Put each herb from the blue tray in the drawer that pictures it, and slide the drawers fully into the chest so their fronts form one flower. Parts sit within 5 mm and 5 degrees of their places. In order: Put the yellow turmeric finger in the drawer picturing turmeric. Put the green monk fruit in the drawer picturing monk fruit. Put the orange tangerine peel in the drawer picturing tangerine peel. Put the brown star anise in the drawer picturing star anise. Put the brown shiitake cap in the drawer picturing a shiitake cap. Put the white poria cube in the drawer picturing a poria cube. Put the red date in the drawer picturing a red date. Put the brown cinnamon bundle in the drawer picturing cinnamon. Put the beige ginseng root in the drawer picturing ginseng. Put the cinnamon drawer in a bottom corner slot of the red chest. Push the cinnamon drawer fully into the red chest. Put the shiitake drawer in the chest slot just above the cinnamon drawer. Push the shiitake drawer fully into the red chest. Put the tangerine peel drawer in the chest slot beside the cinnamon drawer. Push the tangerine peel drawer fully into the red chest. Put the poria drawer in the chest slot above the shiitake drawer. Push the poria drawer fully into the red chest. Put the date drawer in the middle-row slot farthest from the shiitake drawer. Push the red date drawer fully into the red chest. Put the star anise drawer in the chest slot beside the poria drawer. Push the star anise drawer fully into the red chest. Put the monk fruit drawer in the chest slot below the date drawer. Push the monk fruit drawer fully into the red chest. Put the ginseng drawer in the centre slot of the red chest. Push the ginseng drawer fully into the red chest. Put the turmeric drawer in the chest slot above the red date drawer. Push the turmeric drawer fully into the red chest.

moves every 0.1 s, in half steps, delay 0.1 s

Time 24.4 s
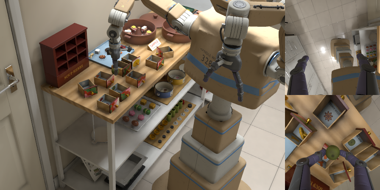C538 R472763628500600501516501401032t500476646i500525646e496665670 L574682492500600500431500572126t500575646i500426647e628624519

R527500404
R523506427
R514512454
R508512477
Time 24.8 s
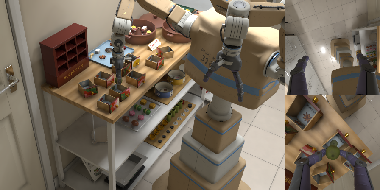C538 R476764611500600501516501401032t500476646i500525646e491661653 L574682492500600500431500572126t500575646i500426647e628624519

R504506493498502499500
hold
hold
R502506499
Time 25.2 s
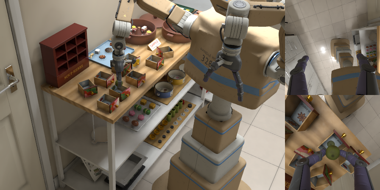C538 R476766609500600500515500401032t500476646i500525646e490662650 L574682492500600500431500572126t500575646i500426647e628624519

R502518499
R502528499
R502530501498498501500
R504528501
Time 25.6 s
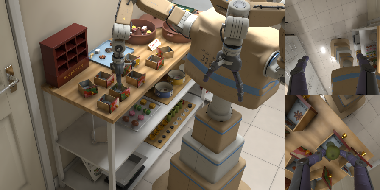C538 R476770608500600500515500401032t500476646i500525646e489664649 L574682492500600500431500572126t500575646i500426647e628624519

R504520501
R504510499
hold
hold
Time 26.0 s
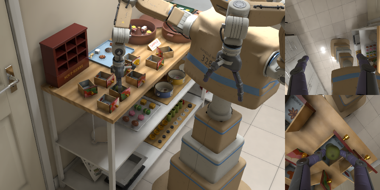C538 R477775608500600499516499401032t500476646i500525646e488667648 L574682492500600500431500572126t500575646i500426647e628624519

hold
Rt500504499i500493498
Rt500499500i500499500
R504496501502500501500t500498500i500502500
Rt500497500i500504500
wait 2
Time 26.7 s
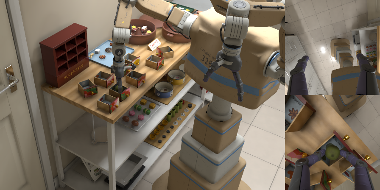C538 R477774608500600500516500401037t500473646i500527647e488666648 L574682492500600500431500572126t500575646i500426647e628624519

R502498501
hold
R502490501
R502480501
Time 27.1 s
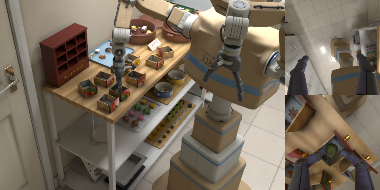C538 R477775609500600500516500401040t500472646i500528646e488666647 L574682492500600500431500572126t500575646i500426647e628624519

R504466501t500499500
R504454501
R502452499
R502458499
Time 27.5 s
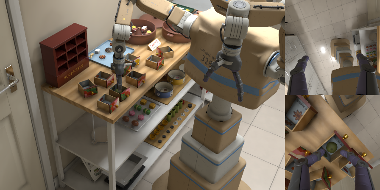C538 R477769609500600500516500401041t500471646i500529646e489663650 L574682492500600500431500572126t500575646i500426647e628624519

R502470499
hold
R502494501
R504496501
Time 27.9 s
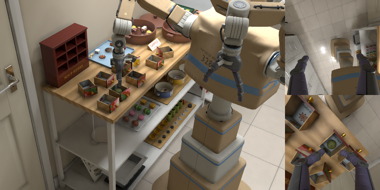C538 R476763608500600500516500401041t500471646i500529646e491660651 L574682492500600500431500572126t500575646i500426647e628624519

hold
Rt500497501i500502501
Rt500487503i500513503
Rt500472503i500529503
Rt500465500i500539500
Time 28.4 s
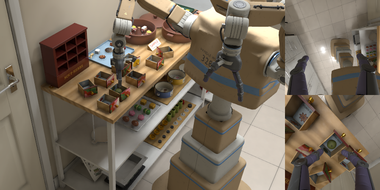C538 R477763608500600500516500401056t500463649i500536649e491660651 L574682492500600500431500572126t500575646i500426647e628624519

Rt500471498i500533497
Rt500483497
Rt500489497
hold
